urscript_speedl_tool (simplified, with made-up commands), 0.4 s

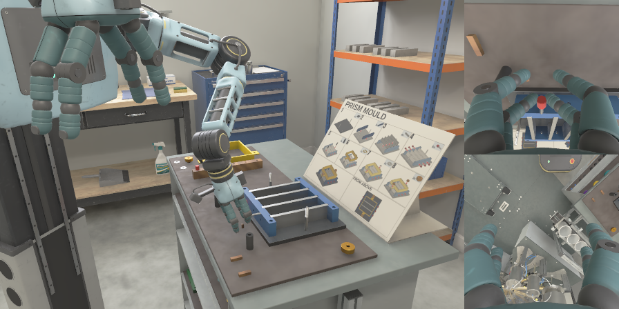R -131 83 361, 0 100 0, 46 0 89, 112, tips 19 -66 131, 19 66 131, -19 66 131, -19 -66 131. L 2 483 772, 27 96 9, -32 0 95, 29, tips 18 22 131, 19 -23 131, -19 -12 129, -19 12 129. Base. Camera 539, -1 37 93, 100 3 0

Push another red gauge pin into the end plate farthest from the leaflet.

right: speedl(in_tool([0.000, 0.000, 0.000, 0.00, 0.00, 0.00]), a=5)
right: rq_move(0)
right: set_thumb([0.000, 0.000, 0.000])
right: set_index([0.000, 0.000, 0.000])
right: set_middle([0.000, 0.000, 0.000])
right: set_ring([0.000, 0.000, 0.000])
left: speedl(in_tool([0.008, 0.000, 0.020, 0.00, 0.00, 0.00]), a=5)
left: rq_move(189)
left: set_thumb([0.000, 0.000, 0.000])
left: set_index([0.000, 0.000, 0.000])
left: set_middle([0.000, 0.000, 0.000])
left: set_ring([0.000, 0.000, 0.000])
set_base([0.000, 0.000, 0.000])
